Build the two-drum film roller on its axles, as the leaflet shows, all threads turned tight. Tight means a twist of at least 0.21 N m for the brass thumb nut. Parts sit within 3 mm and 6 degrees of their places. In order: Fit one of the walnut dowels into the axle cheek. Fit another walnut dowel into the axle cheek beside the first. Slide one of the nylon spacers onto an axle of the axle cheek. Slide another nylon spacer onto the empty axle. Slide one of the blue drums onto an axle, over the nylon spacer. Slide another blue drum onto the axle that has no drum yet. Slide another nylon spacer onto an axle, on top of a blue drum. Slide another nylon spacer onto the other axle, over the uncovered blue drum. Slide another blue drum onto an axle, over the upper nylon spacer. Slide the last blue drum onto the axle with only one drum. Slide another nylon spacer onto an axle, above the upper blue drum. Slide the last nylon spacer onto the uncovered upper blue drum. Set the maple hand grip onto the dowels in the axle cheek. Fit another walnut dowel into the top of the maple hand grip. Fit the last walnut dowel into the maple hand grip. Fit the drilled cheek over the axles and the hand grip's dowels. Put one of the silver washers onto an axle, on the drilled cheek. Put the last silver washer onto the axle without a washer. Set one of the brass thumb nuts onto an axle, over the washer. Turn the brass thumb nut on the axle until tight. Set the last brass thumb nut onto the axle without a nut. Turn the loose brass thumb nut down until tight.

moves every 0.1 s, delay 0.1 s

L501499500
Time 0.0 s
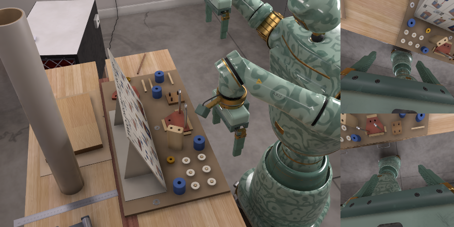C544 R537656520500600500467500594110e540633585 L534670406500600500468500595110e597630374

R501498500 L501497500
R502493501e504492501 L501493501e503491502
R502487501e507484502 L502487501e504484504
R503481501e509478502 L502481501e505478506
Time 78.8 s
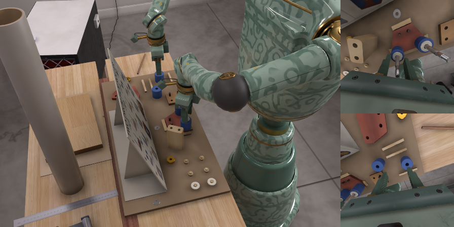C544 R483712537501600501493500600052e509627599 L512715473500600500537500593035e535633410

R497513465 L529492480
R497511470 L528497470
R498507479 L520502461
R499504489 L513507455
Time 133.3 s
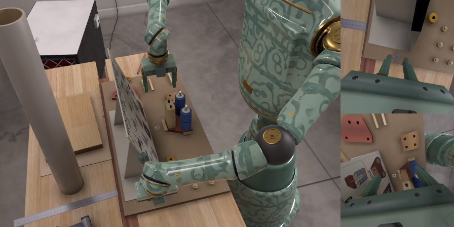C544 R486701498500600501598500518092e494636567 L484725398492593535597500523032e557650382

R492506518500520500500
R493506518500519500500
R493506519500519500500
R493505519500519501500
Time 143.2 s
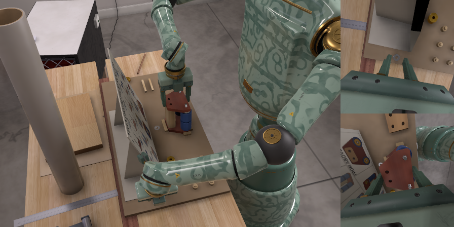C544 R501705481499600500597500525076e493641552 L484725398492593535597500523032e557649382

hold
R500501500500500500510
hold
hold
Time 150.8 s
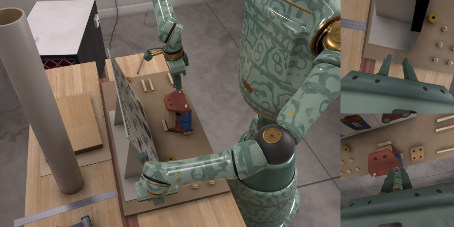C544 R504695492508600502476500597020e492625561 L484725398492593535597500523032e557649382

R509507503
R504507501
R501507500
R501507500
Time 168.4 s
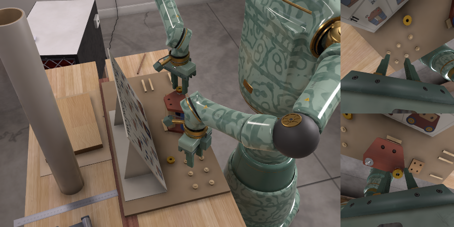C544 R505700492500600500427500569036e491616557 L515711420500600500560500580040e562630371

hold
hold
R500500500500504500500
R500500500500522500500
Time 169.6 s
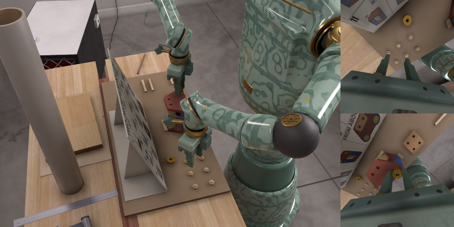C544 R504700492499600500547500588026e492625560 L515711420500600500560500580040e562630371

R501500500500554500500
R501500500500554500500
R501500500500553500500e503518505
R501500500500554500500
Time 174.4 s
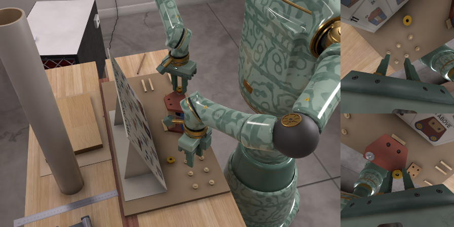C544 R504701492500600500414500551026e491614556 L515711420500600500560500580040e562630371

R501499500500524500500
R501499500500545500500
R501500500500555500500
R501500500500556500500
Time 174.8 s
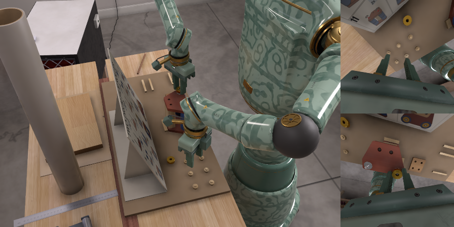C544 R504701492500600499452500588026e491618558 L515711420500600500560500580040e562630371

R501500500500557500500e500517508
R501500500501557500500
R501500500501558500500
R501500500500557500500
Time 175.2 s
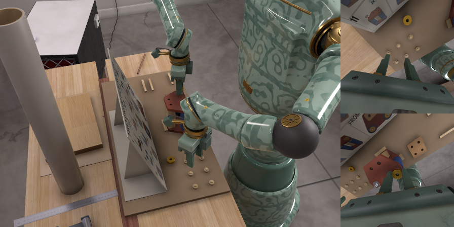C544 R504701492499600500523500597026e491623559 L515711420500600500560500580040e562630371

R501500500500557500500
R501500500500557500500
R501500500500557500500
R501500500500557500500
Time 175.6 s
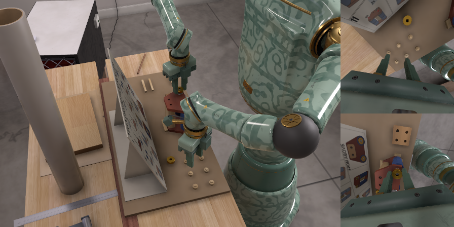C544 R504701492499600500588501548026e492629561 L515711420500600500560500580040e562630371

R501500500500557500500
R501500500500557500500
R501500500500557500500e505520503
R501500500500557500500
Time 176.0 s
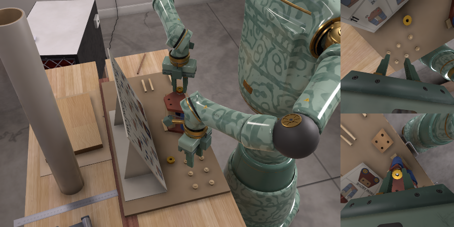C544 R504701492499600500590501457026e494638563 L515711420500600500560500580040e562630371

R501500500500557500500
R501500500500558500500
R501500499500557500500
R501500499500553500500
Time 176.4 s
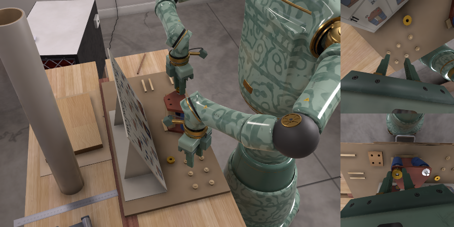C544 R504701492500600500538500407026e495644564 L515711420500600500560500580040e562630371

R501500500500533500500
R500500500500512500500
hold
hold
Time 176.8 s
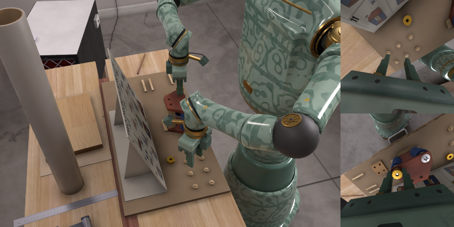C544 R504701492500600500498500400026e497648564 L515711420500600500560500580040e562630371

R501500500500500500510
hold
hold
hold
R500499500500487500500
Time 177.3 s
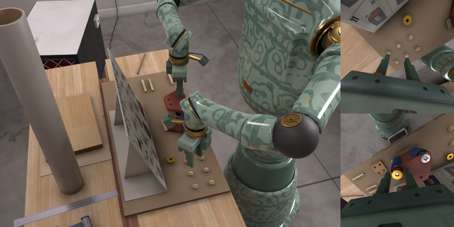C544 R505701492500600500498500400036e497648564 L515711420500600500560500580040e562630371

R500499500500465500500
R500499500500449500500
R500500500500444499500
R500499500500443499500
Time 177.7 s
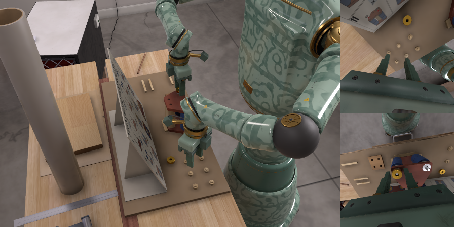C544 R504701492500600500549501413036e495642563 L515711420500600500560500580040e562630371

R500499500499442500500e496484499
R500499500499442500500
R501500500500443500500
R501499500500443500500
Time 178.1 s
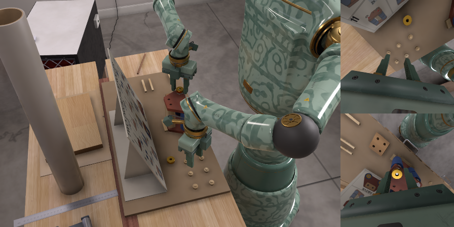C544 R504701492500600500598500479036e493635562 L515711420500600500560500580040e562630371

R500499500500443499500
R500499500499444499500
R500499500499443500500
R501499501500442500500
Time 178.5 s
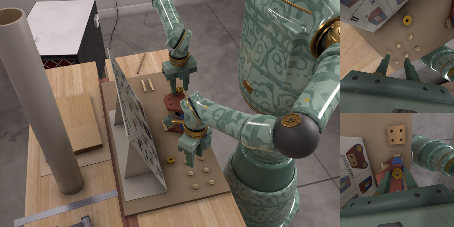C544 R504701492500600500587500549036e492629561 L515711420500600500560500580040e562630371

R501500501500443500500
R500500500500444500500
R500499500500442500500e499487497
R500499500500442499500
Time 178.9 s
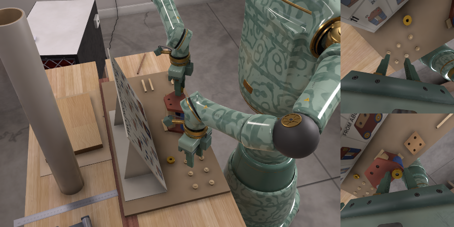C544 R504701492499600500511500599036e491621559 L515711420500600500560500580040e562630371

R501499500500443499500
R501499500500443500500
R501500500500444500500
R500500500500455500500
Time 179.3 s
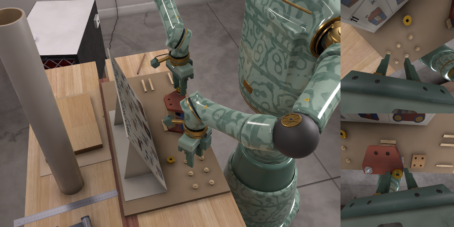C544 R505701492500600500433500575036e491616556 L515711420500600500560500580040e562630371

R500499500500478500500
R501499500500494500500
hold
R500500500500500500464
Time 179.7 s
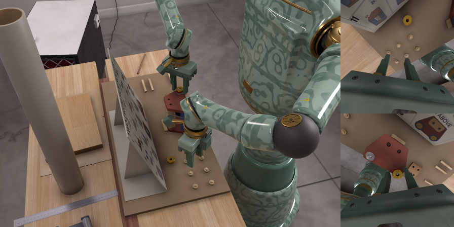C544 R505701492500600500414500551036e491614556 L515711420500600500560500580040e562630371

hold
hold
hold
R501500501500513500500
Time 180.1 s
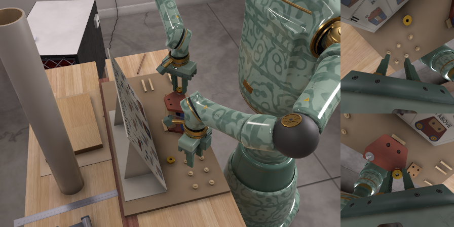C544 R504701492500600500414500551026e491614556 L515711420500600500560500580040e562630371

R501500501500535500500
R501500501500551500500
R500500500500557500500
R500500500500557500500
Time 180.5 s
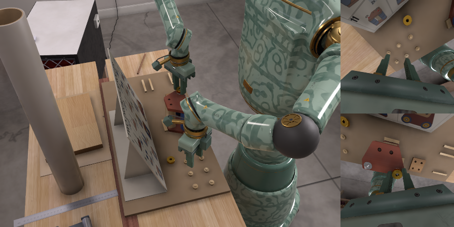C544 R504701492500600499444500583026e491617557 L515711420500600500560500580040e562630371

R501500500500556500500
R501500500501556500500
R501500500501558500500
R501500500500558500500
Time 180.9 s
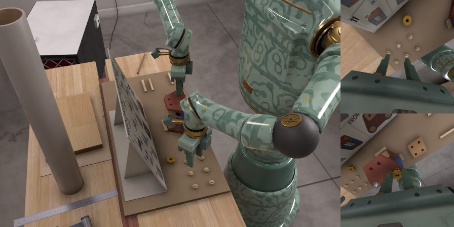C544 R504701492499600500523500597026e491623559 L515711420500600500560500580040e562630371

R501500500500557500500e502519506
R501500500500557500500
R501500500500556500500
R501500500500557500500
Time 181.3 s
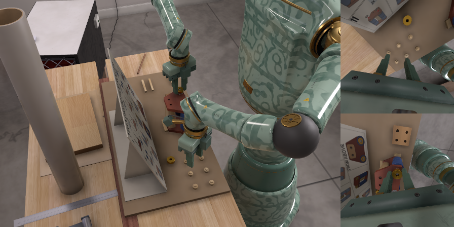C544 R504701492499600500588500547026e492630562 L515711420500600500560500580040e562630371

R501500500500558500500
R501500500500558500500
R501500499500557500500
R501500499500557500500
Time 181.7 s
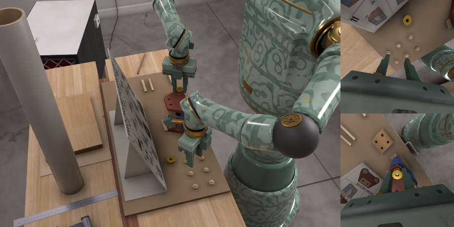C544 R504701492500600500590500457026e494639563 L515711420500600500560500580040e562630371

R500500500500557500500
R500500500500557500500
R500500500501557500500
R501500500501544500500
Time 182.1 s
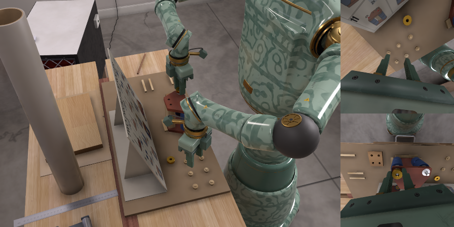C544 R504701492500600500538500407026e496644564 L515711420500600500560500580040e562630371

R501500500500522500500
Re502505499
hold
hold
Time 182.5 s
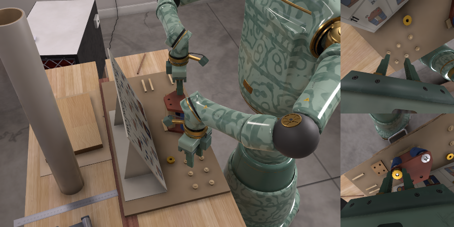C544 R504701492500600500498500400026e497648564 L515711420500600500560500580040e562630371

hold
R501500500500500500510
hold
hold
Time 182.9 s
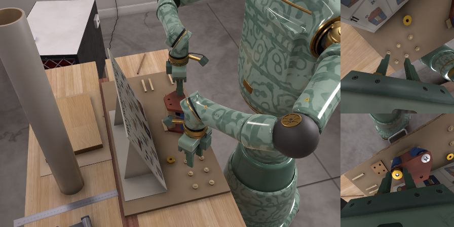C544 R505701492500600500498500400036e497648564 L515711420500600500560500580040e562630371

hold
R500500500500487500500
R500500500500465500500
R500499500500449500500
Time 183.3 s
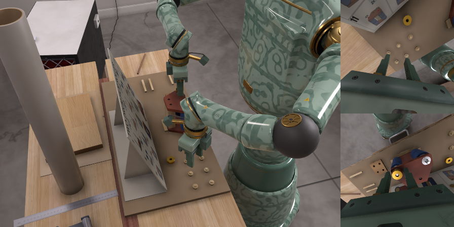C544 R505701492500600500512500401036e497648564 L515711420500600500560500580040e562630371

R500499500500444500500
R500499500500443500500
R500499500500443500500
R501499500499444499500
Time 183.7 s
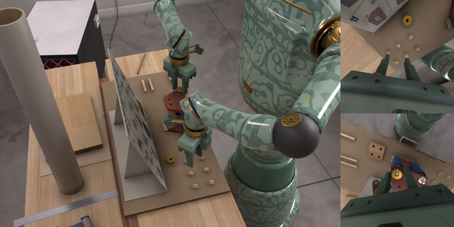C544 R504701492499600501581501441036e494640563 L515711420500600500560500580040e562630371

R501499500499443499500
R500499501500442500500
R500499500500443500500
R501500500500444499500
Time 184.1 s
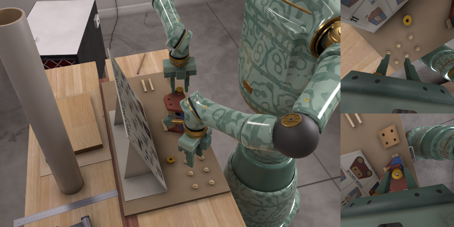C544 R504701492499600501598501521036e493633562 L515711420500600500560500580040e562630371

R500500500499443499500
R500499500499443500500
R500499500499443500500e499487497
R501499500500443500500
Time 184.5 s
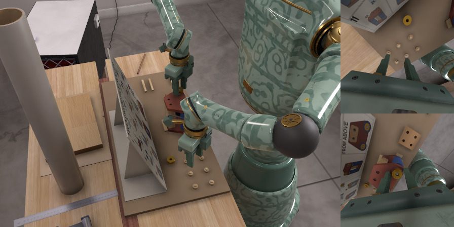C544 R504701492500600500542501591036e492624560 L515711420500600500560500580040e562630371

R501499500500442500500
R500499500500443500500
R500500500500443500500
R500500500500443500500
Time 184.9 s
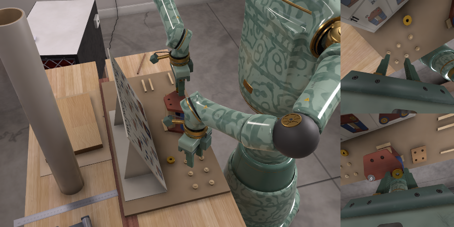C544 R504701492500600500470500595036e491620558 L515711420500600500560500580040e562630371

R501499500500443500500
R500499501500455500500
R500499500500477500500
hold
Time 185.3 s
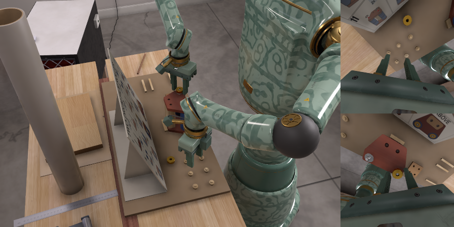C544 R504701492500600500414500551036e491614556 L515711420500600500560500580040e562630371

hold
R501500501500501500464
hold
R501500500
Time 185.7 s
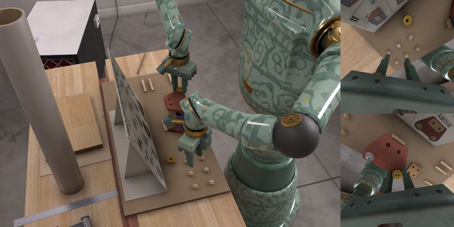C544 R504701492500600500414500551026e491614555 L515711420500600500560500580040e562630371

hold
R501500500500513500500
R501500500500535500500
R501500500500550500500
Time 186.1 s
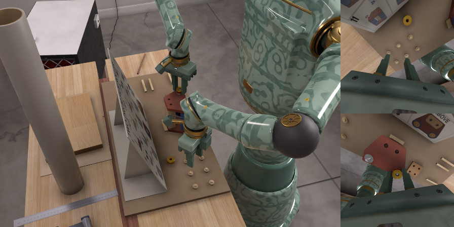C544 R504701492500600500428500570026e491615556 L515711420500600500560500580040e562630371

R501500500500556500500
R501500500500557500500
R501500500500558500500e501520506
R501500500500557499500
